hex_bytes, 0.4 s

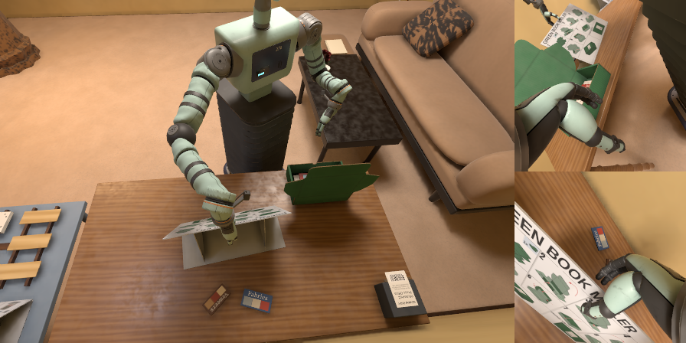R -75 753 270, -11 87 48, 20 49 -85, 43, tips 13 11 104, 18 67 105, 3 68 105. L 332 866 814, 0 100 0, 52 0 85, 67, tips 13 1 105, 18 -79 106, 4 -79 105. Base. Camera 1769, 1 84 54, 100 -2 0

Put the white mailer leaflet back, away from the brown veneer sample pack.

8008008008008008009857FD8438008007BC8028007BD7FF80080080080080080029F800800800800800800800800800800800800
